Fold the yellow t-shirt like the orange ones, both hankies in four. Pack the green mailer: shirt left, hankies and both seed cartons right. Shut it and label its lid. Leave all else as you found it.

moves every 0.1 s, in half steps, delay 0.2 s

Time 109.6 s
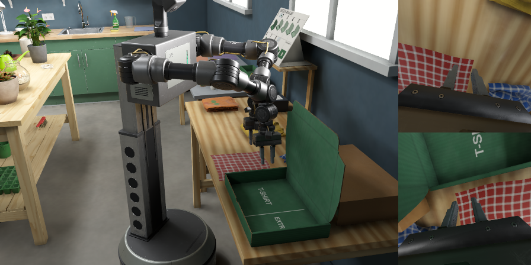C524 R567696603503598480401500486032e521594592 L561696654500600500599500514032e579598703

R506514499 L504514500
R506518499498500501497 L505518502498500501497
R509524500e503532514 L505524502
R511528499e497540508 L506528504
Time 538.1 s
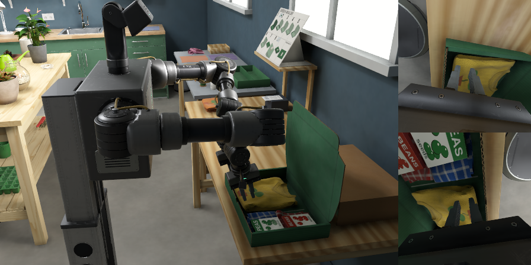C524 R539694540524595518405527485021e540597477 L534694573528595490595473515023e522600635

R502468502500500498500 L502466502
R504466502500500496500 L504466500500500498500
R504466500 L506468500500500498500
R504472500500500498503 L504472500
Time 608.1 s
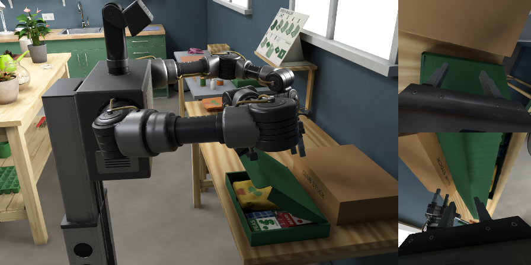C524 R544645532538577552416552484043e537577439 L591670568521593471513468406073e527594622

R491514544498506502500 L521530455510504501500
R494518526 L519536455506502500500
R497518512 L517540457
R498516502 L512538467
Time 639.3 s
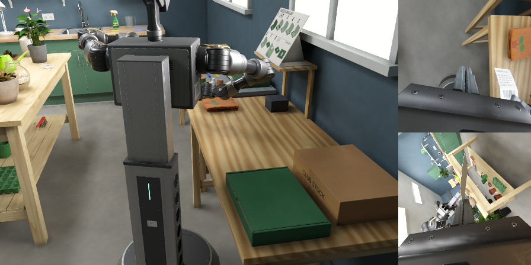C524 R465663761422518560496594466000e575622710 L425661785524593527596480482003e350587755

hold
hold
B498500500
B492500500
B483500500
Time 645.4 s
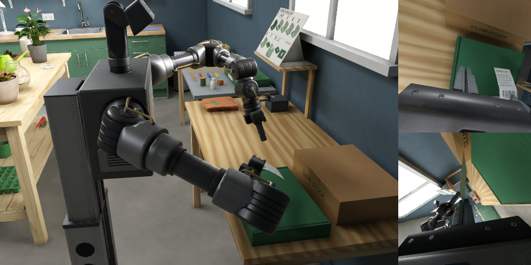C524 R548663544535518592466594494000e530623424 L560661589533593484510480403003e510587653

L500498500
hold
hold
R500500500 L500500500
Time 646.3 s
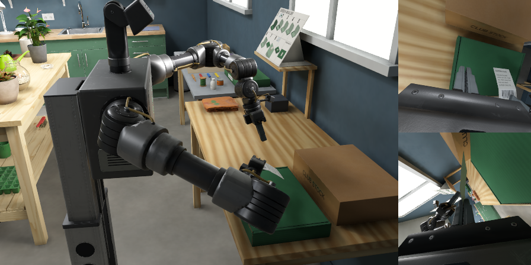C524 R549664544534519592465594494000e530623424 L560662589532593484511479403003e510588652

R517526493500502504500 L515518467495500508500
R519530492498502504500 L515518465495500508500
R519530492497502506500 L515518465495502508500
R517528491499502506500 L513520465495502510500
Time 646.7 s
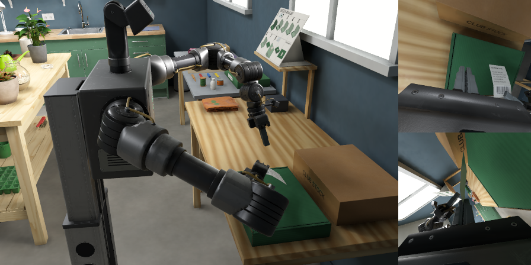C524 R552669543535520592463593494000e529625424 L563665583527594481511477403003e515590646

R512526495500502504500 L513522463495500510500
R508520497500500504500 L511520463495500508500
R504514498 L511520465495502508500
R502512498500500502500 L509520465495502508500
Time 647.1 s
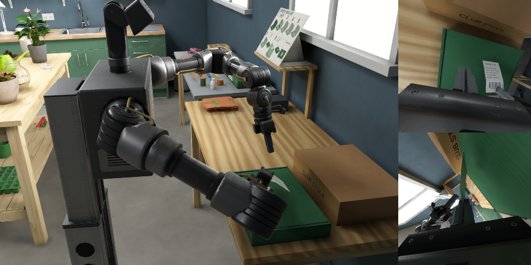C524 R555675541535522591460591494000e529627425 L566670575521595478512475404003e519593640

R500512500e503500506 L509520465497500508500
R502510500498500502500e503498506 L509520463497500508500
R502510500498500504500e502500504 L509520463495502508500
R500512500500500504500e500504502 L507518463495502508500
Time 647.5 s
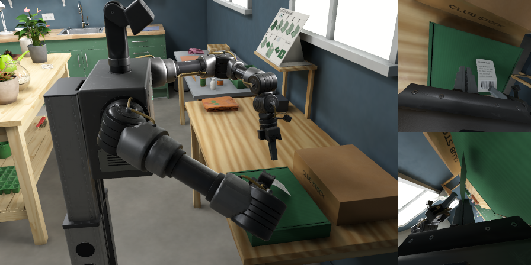C524 R556678541535522591458591494000e529628426 L568674568515596475513473404003e523596632

R498510500500500504500 L507516463495500506500
R498508500499500506500 L506514460498500504500
R496506500499500506500 L506514460498500504500
R496504500499500506500 L506514458498500504500
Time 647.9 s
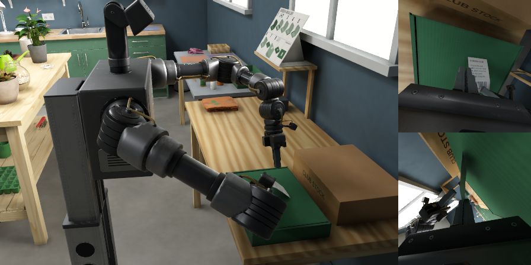C524 R556680541534524591456589493000e529628426 L570678560510595472514471405003e526599625

R496504498499500508500 L504512458498500504500
R498504498497500508500 L504510458498502504500
R496506500497500508500 L506510460498502504500
R496508500499500508500 L503514462498500504500
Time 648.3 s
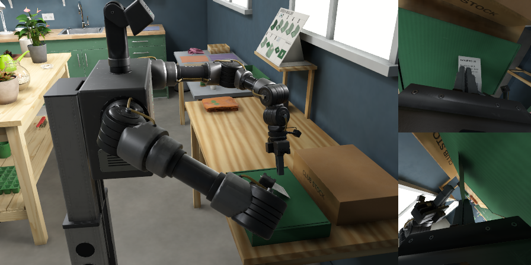C524 R555681541533526591451587493000e529627426 L571680551507595471514470406003e529601617

R494510499499500510500 L501518466
R494510499497500512500 L500522472
R494510499497500512500 L502522480
R494508499499500508500 L501516488
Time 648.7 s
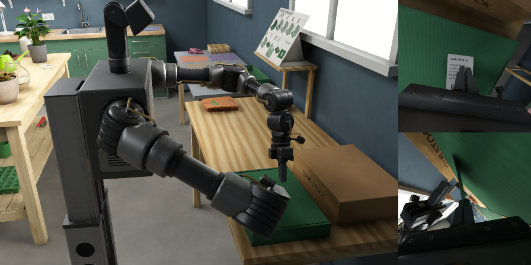C524 R554683541531529590445583492000e530627426 L571684544505595469514469406003e530604610

R496506500499500506500 L501512492
R498504500
hold
hold
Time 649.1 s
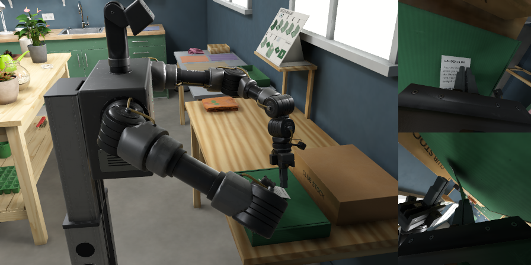C524 R553684541529532590441580491000e530627426 L572687541505595469514469406003e530605607

hold
L500502500
L500506500
L502512500
L502514500
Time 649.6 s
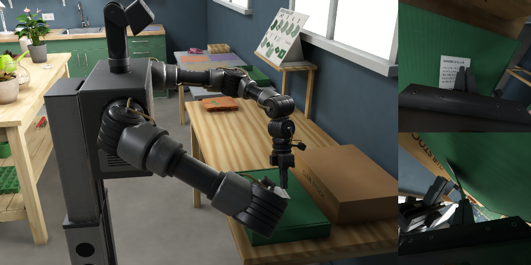C524 R553685541529532590441580491000e530627426 L572687541505595469514469406003e530606607

L502514500
L502514500
L502516500
L502516500
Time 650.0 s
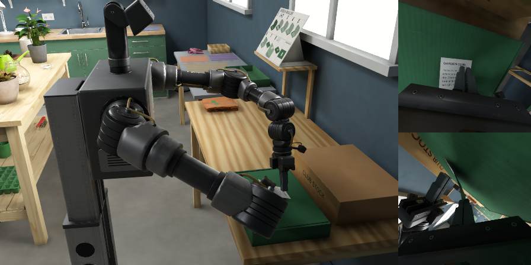C524 R553685541529532590441580491000e530627426 L572690541505595469514469406003e530607606

L502516502
L500514502
L500512500
L500510500
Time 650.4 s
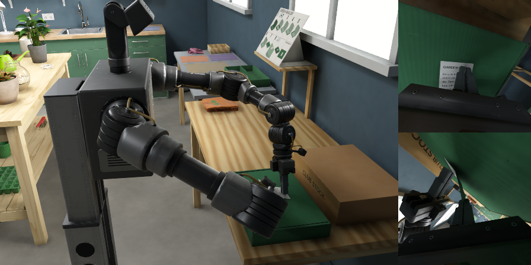C524 R553685541529532590441580491000e530627426 L573694541505595469514469406003e530610605

hold
hold
R496498500500500500510
R496496500500500500507
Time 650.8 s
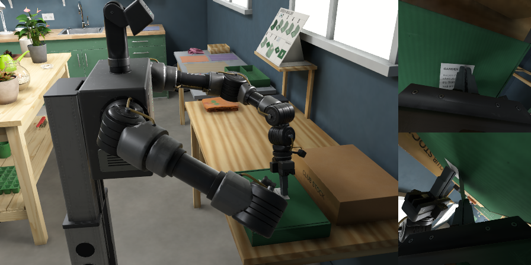C524 R554685541530532590441580491000e530627426 L572694541505595469514469406003e530610605

hold
hold
hold
hold
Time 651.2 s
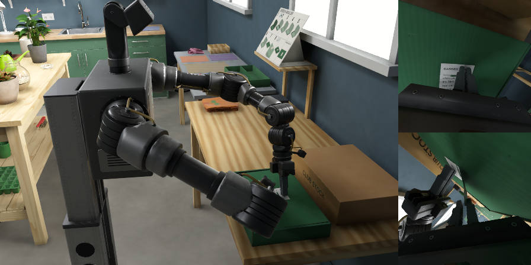C524 R553684541530532590441580491010e530627426 L572694541505595469514469406003e530610605

R500500498500500500512
hold
R497496490500500500516
R492490475
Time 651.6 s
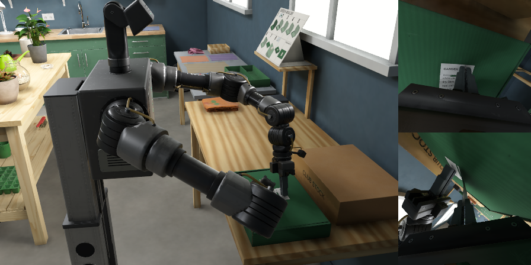C524 R553684540530532590441580491005e529627425 L572694541505595469514469406003e530610605

R489486463e491482467
R488484457e489478463
R488480457500500500509
R488478457498500500500
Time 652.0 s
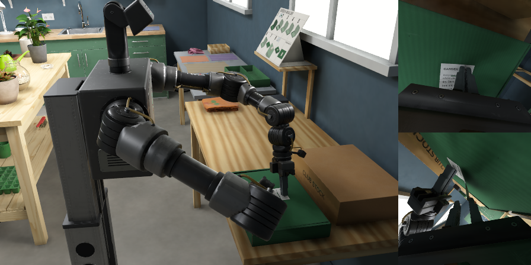C524 R551683536530533590441580491021e528625421 L572694541505595469514469406003e530610605

R488478457496500498509
R488476457494500495500
R488476459492500495510
R490474459491500493500e474476456
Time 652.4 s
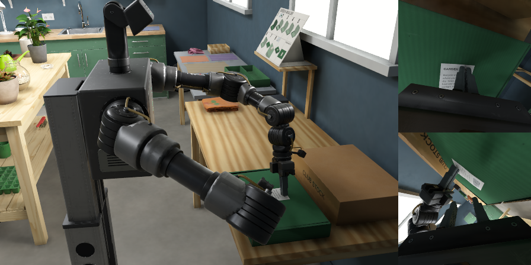C524 R548678526530534589442580489039e524619410 L572694541505595469514469406003e530610605

R490474459491500493509e468480451
R490474457492500495500e470476455
R492474457492500495510e475468462
R494476457493500493500e475468464
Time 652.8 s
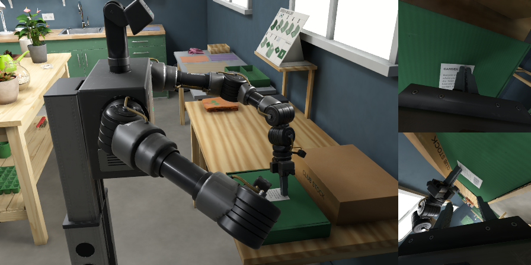C524 R546672517532538587445582484058e518614401 L572694541505595469514469406003e530610605

R492476457491502493509e473468463
R494474457490502495500
R494474457490500495510
R496474457492500495500
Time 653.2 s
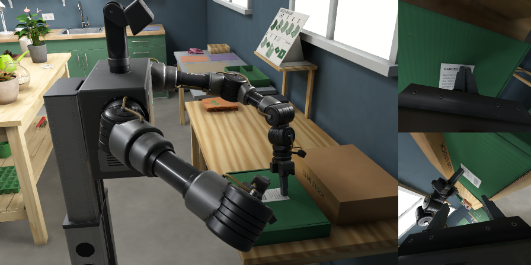C524 R544667508535542584449583480077e513607393 L572694541505595469514469406003e530610605

R496474457493500493509
R494474457491500493500
R494476455490502495510
R496474455490502495500
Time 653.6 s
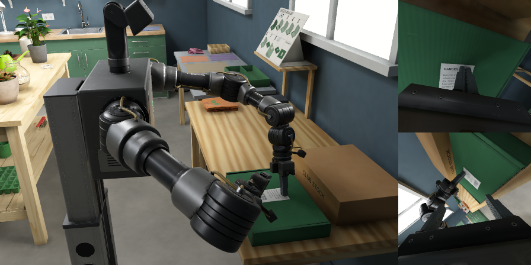C524 R543661499537545581452584475096e505601386 L572694541505595469514469406003e530610605

R495478461492500495504
R497482472494500495500
R498490482496500498500
R501496492
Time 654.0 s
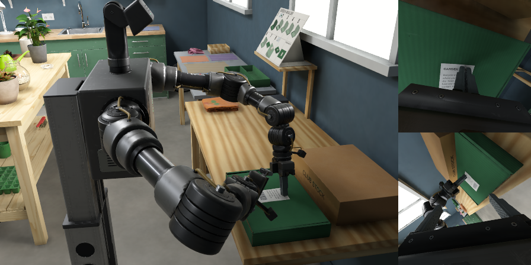C524 R541656490539549578455584470110e497596380 L572694541505595469514469406003e530610605

R502500498
hold
hold
L500498500
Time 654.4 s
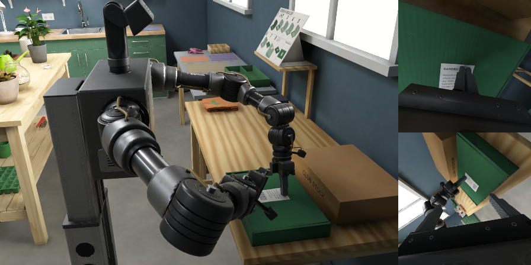C524 R541655489540549577456584469110e495596379 L572694541505595469514469406003e530610605

L498492500
L496484500
L490480499
L482484498
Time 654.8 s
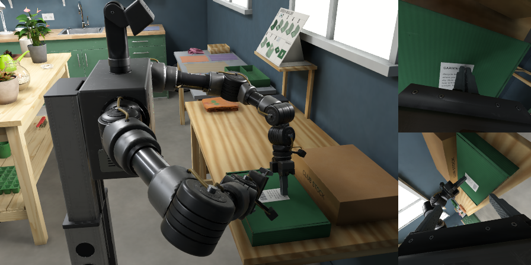C524 R541656489540549577456584469110e495596379 L572693541505595470514469406003e530609606

L474494498e499492514
L472500496
L472502496
L472504496
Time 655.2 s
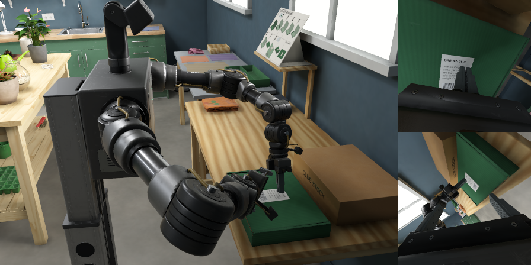C524 R541655489540549577456584469110e495596380 L568691540505595470514469406003e530608609

L472504496
L478512496
L488520499
L496520500
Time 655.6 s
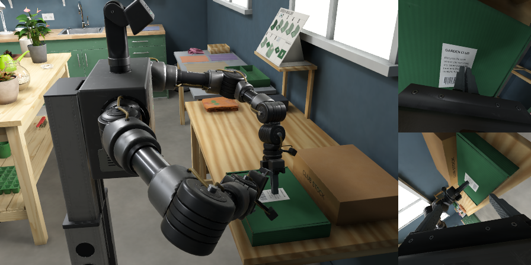C524 R541655489540549577456584469110e496596380 L562692539505595469514469406003e529609611

L498516500
hold
hold
hold
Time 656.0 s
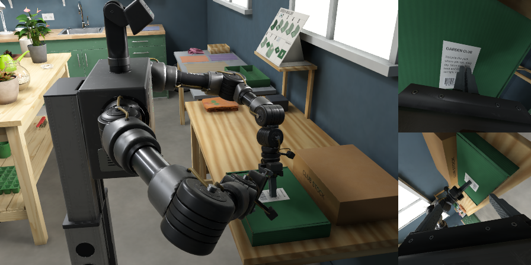C524 R541655489540549577456584469110e496596380 L562695539505595469514469406003e529611611

L498504500
L498496500
L496488500
L492480499
L484482499
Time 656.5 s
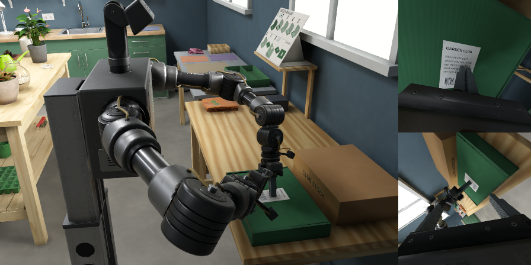C524 R541656489540549577456584469110e496596380 L561694539505595470514469406003e529610611

L478488498
L474496496
L474500496
L472504496
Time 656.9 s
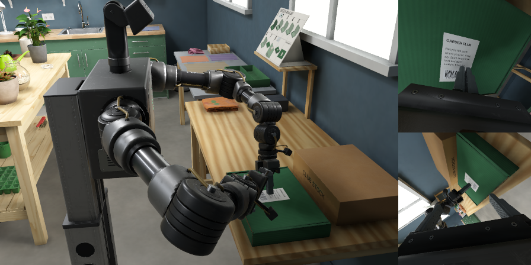C524 R541655489540549577456584469110e495596380 L558691539505595469514469406003e528609613

L474506496
L480514498
L490520499
L494522499
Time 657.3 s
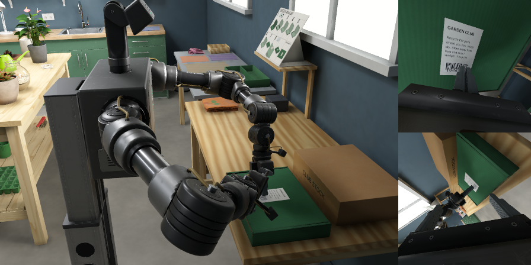C524 R541655489540549577456584469110e495596380 L553692538505595469514469406003e528611614

L498516500
hold
hold
hold
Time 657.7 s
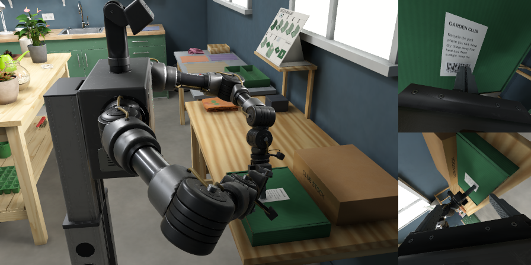C524 R541655489540549577456584469110e496596380 L552695538505595469514469406003e527613614

hold
L498506500
L496504500
L494504499
L490504499
L488506499
L490506499
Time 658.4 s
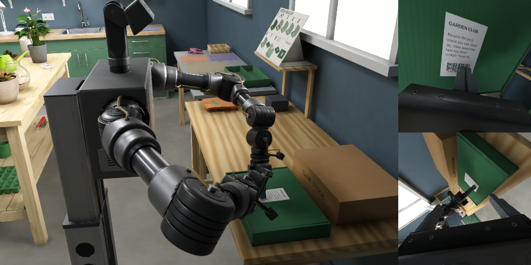C524 R541655489540549577456584469110e496596380 L552695538506595470514469406003e527613614

L492506499
L494506497
hold
hold
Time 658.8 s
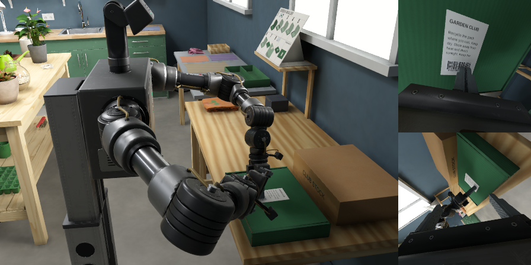C524 R541655489540549577456584469110e496596380 L551695538506595470514469406003e527613614

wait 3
L496496502
L496484504
L499470506
L501458510500500500509
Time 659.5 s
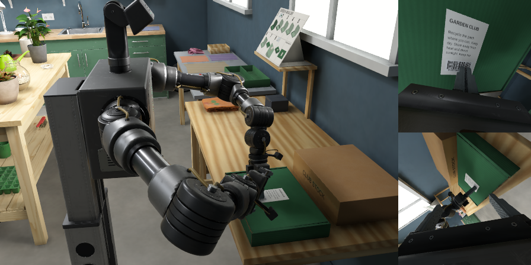C524 R541656489540549577456584469110e495596380 L550694538505595470514469406003e527612615

L496452522498500498500
L491450535494502495520
L490452547493502493500
L489456551493502493512
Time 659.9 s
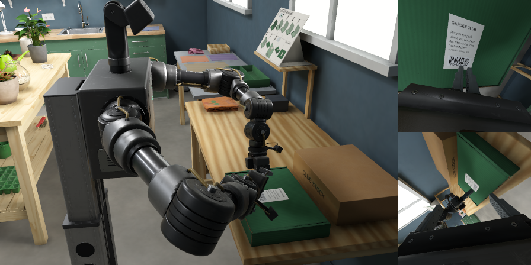C524 R541655488540549577456584469110e495596380 L549686541506595469514468406019e526607621

L487458551495500493500
L487458553495500493511
L485460551493502491500
L483462553493502491511e459478573
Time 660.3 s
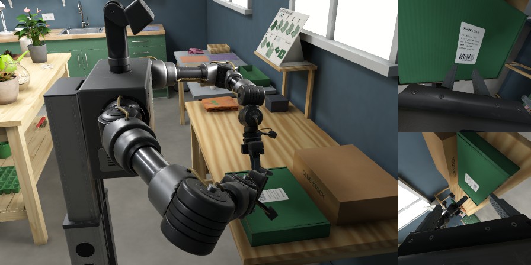C524 R541655489540549577456584469110e495596380 L547676552511593464511463408042e521603635

L481466555493502493500
L481468557493502493511
L479472556493500491500
L479474558493500491510
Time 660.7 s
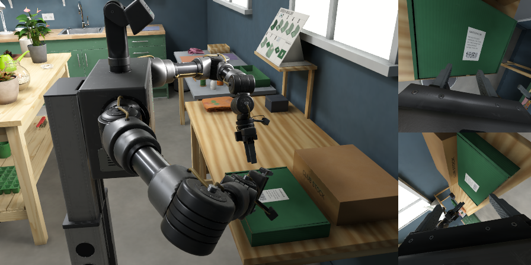C524 R541655489540549577456584469110e496596380 L544669563516590459508458410064e512599650

L477476558493502491500
L475476558493502491511
L475478560493502491500
L475478560493502493510
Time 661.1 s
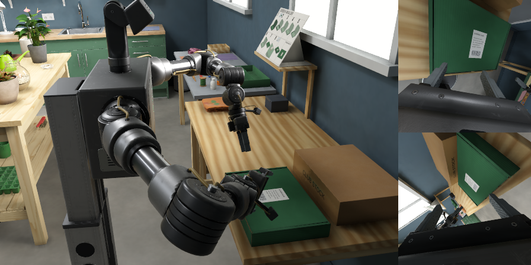C524 R541655489540549577456584469110e496596380 L539663575522586455504453412085e499598664

L475478558493502493500
L475478556493500491507
L479480550493500491500
L482484543495502493504
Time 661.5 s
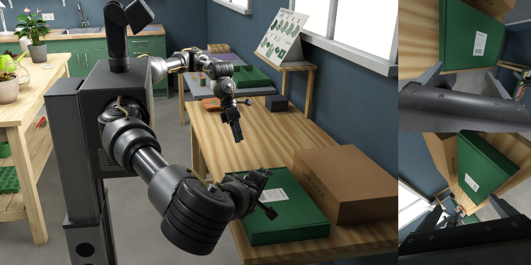C524 R541655489540549577456584469110e496596380 L534659587526583450501448415106e482598675

L487488531496502496500
L490492521498500498500
hold
L500498502498500500500
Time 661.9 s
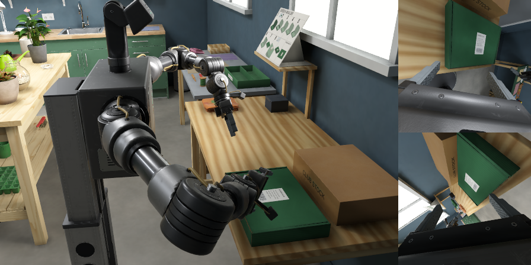C524 R541655489540549577456584469110e496596380 L530655595529580447498445416110e471597680

hold
hold
hold
hold
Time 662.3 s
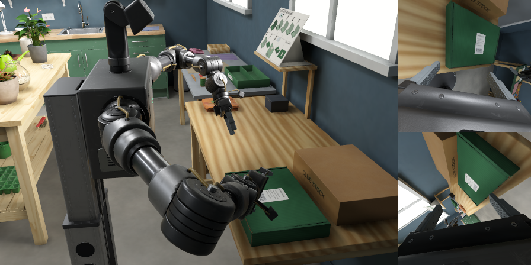C524 R541655489540549577456584469110e496596380 L530655596530579446498444417110e470597681

hold
hold
hold
hold
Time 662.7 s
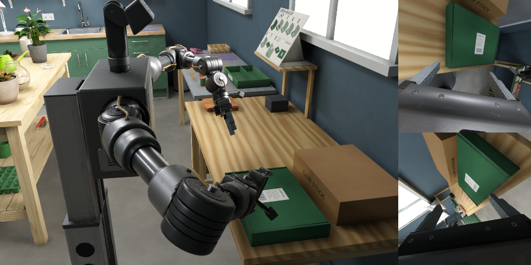C524 R541655489540549577456584469110e496596380 L530655596530579446498444417110e470597681

hold
hold
hold
hold
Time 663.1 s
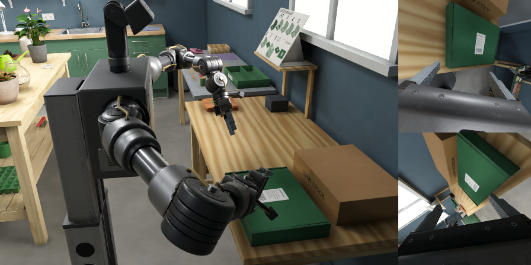C524 R541655489540549577456584469110e496596380 L530655596530579446498444417110e470597681

done
